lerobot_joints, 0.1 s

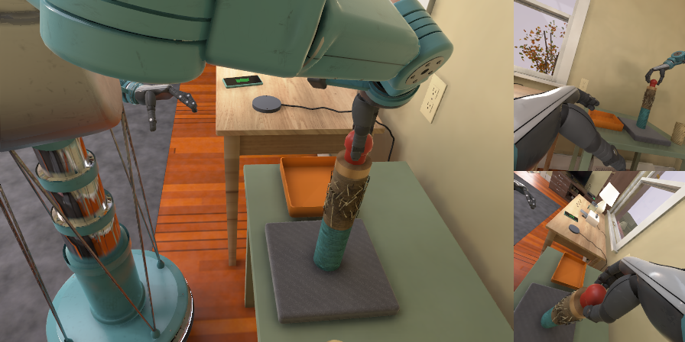R joints 88 81 -103 92 -63 44 132, 437 -427 344, 0 0 -100, 72 69 0, 40, tips 16 19 125, 21 74 126, 4 73 126. L joints -7 32 -45 81 -5 36 78, 273 66 156, 5 -93 -36, -93 9 -36, 96, tips 15 12 123, 21 -106 124, 4 -106 125. Torso joints 454. Base. Camera 57 -758 674, 39 66 -64, 88 -48 4
{"right_j1.pos": 88.1, "right_j2.pos": 81.4, "right_j3.pos": -103.4, "right_j4.pos": 92.4, "right_j5.pos": -63.5, "right_j6.pos": 43.7, "right_j7.pos": 132.1, "right_grip.pos": 41, "right_thumb_x.pos": 15.8, "right_thumb_y.pos": 18.9, "right_thumb_z.pos": 124.7, "right_index_x.pos": 21.0, "right_index_y.pos": 74.2, "right_index_z.pos": 125.7, "right_middle_x.pos": 3.9, "right_middle_y.pos": 73.0, "right_middle_z.pos": 125.9, "left_j1.pos": -7.3, "left_j2.pos": 32.2, "left_j3.pos": -44.8, "left_j4.pos": 80.8, "left_j5.pos": -4.6, "left_j6.pos": 35.9, "left_j7.pos": 78.0, "left_grip.pos": 100, "left_thumb_x.pos": 15.1, "left_thumb_y.pos": 11.9, "left_thumb_z.pos": 123.1, "left_index_x.pos": 21.2, "left_index_y.pos": -105.6, "left_index_z.pos": 124.3, "left_middle_x.pos": 4.1, "left_middle_y.pos": -106.1, "left_middle_z.pos": 125.3, "t1.pos": 454.4, "forward.pos": 0.0, "left.pos": 0.0, "turn_left.pos": 0.0}

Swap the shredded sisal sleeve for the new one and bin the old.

{"right_j1.pos": 85.3, "right_j2.pos": 74.2, "right_j3.pos": -99.7, "right_j4.pos": 79.0, "right_j5.pos": -50.9, "right_j6.pos": 60.3, "right_j7.pos": 102.6, "right_grip.pos": 24, "right_thumb_x.pos": 16.8, "right_thumb_y.pos": 38.9, "right_thumb_z.pos": 119.8, "right_index_x.pos": 21.0, "right_index_y.pos": 60.2, "right_index_z.pos": 122.7, "right_middle_x.pos": 3.9, "right_middle_y.pos": 67.0, "right_middle_z.pos": 123.9, "left_j1.pos": -7.2, "left_j2.pos": 32.2, "left_j3.pos": -44.8, "left_j4.pos": 80.8, "left_j5.pos": -4.6, "left_j6.pos": 35.9, "left_j7.pos": 78.0, "left_grip.pos": 100, "left_thumb_x.pos": 15.1, "left_thumb_y.pos": 11.9, "left_thumb_z.pos": 123.1, "left_index_x.pos": 21.2, "left_index_y.pos": -105.6, "left_index_z.pos": 124.3, "left_middle_x.pos": 4.1, "left_middle_y.pos": -106.1, "left_middle_z.pos": 125.3, "t1.pos": 454.4, "forward.pos": 0.0, "left.pos": 0.0, "turn_left.pos": 0.0}
